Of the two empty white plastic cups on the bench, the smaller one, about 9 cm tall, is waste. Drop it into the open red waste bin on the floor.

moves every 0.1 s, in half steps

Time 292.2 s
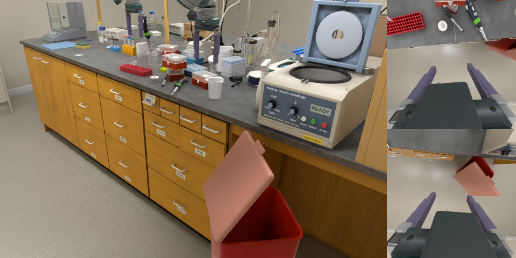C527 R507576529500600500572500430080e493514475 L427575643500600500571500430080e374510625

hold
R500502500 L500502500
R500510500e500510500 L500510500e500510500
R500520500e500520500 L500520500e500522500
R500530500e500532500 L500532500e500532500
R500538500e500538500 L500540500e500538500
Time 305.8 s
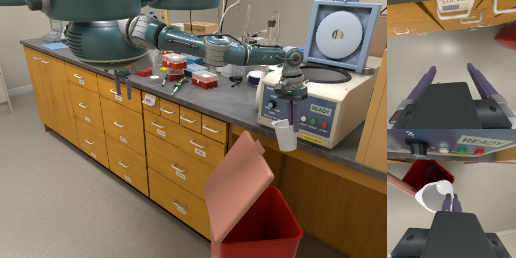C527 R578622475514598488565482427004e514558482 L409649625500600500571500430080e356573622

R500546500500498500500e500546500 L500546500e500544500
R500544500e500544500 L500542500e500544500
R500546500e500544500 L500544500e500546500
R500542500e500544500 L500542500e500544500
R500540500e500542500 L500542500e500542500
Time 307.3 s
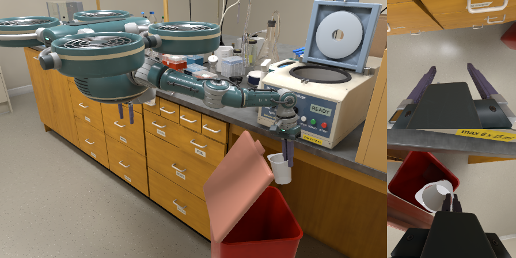C527 R578655475514598488566482427004e514591482 L409682625500600500571500430080e356606622

R500544500e500544500 L500544500e500544500
R500544502e500544500 L500544500e500544500
R500544500e500544500 L500544500e500544500
R500544500e500544500 L500544500e500544500
R500544500e500544500 L500544500e500544500
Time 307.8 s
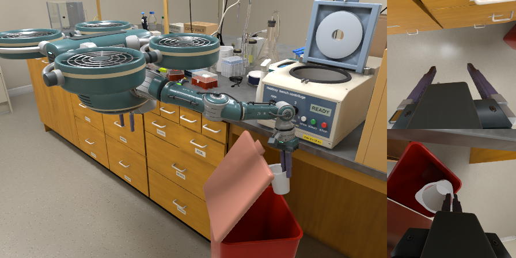C527 R578666475514598488566482427004e514602482 L409693625500600500571500430080e356617621

R500538500e500542500 L500538500e500540502
R500528500e500536498 L500528500e499534504
R500518500e500524498 L500518500e498524502
hold
hold
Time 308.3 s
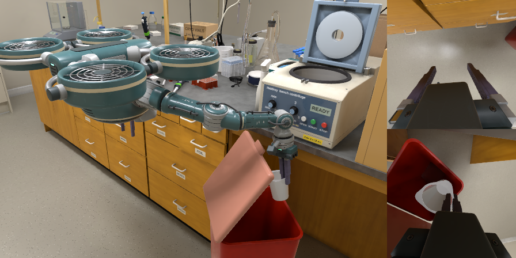C527 R578672476514598488566482427004e514609482 L409699625500600500571500430080e356624622

hold
hold
L500502500
R500502500
R494504503501500504500
R483508511504500512500
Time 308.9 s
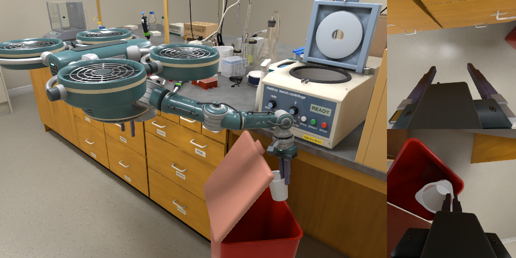C527 R577673476513599489566483427004e514610482 L409699625500600500571500430080e356624622

R476512516506500515500
R475514518507500517500
R478512516504500515500
R487506510
hold
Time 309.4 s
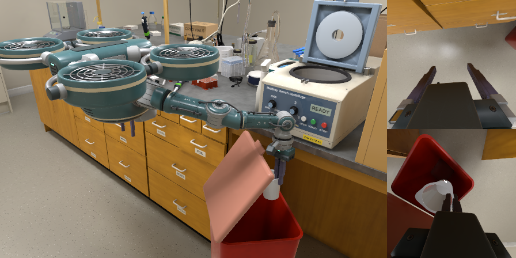C527 R572675479502600493568494427004e516610488 L409699625500600500571500430080e356624622

hold
R500500500502500500536
R500500500
hold
hold
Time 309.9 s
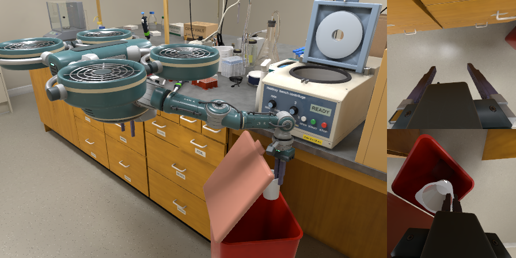C527 R572675479502600494568494427008e516610488 L409699625500600500571500430080e356624622

hold
hold
hold
hold
R502498500500500500540
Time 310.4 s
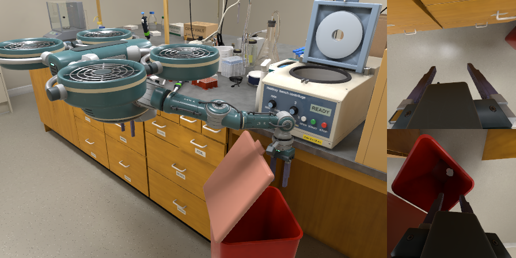C527 R572675479502600494568494427044e516610488 L409699625500600500571500430080e356624622

R512474496501500494500
R523442490502500488500
R536414482501500482500
R542402483502500477500
R538410486503500479500
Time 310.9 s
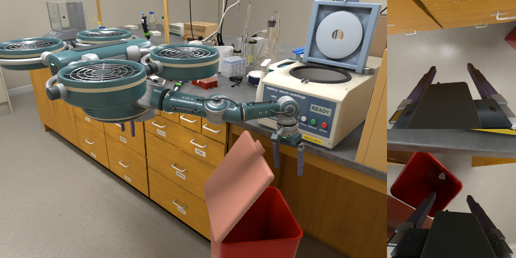C527 R580657476515599495566486426080e515605485 L409699625500600500571500430080e356624622

R530426487501500484500
R519456493500500490500
R510482496
hold
hold
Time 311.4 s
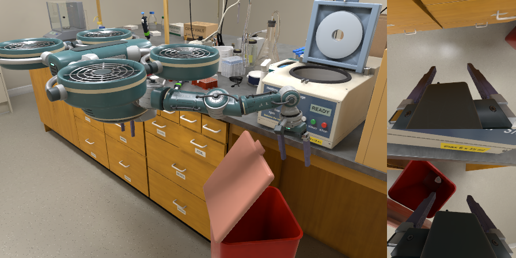C527 R583650475521598496565483426080e516600486 L409699625500600500571500430080e356624622

hold
hold
hold
hold
hold
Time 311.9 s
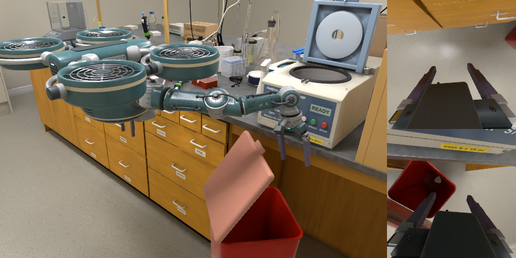C527 R583650475521598496565482426080e516600486 L409699625500600500571500430080e356624622

hold
hold
hold
hold
hold
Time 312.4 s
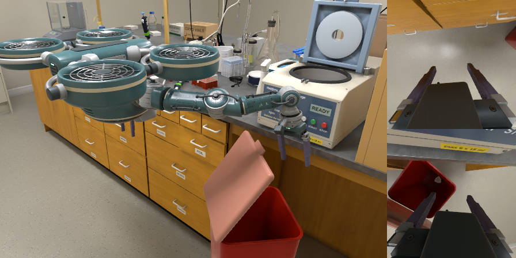C527 R583650475521598496565482426080e516600486 L409699625500600500571500430080e356624622

done
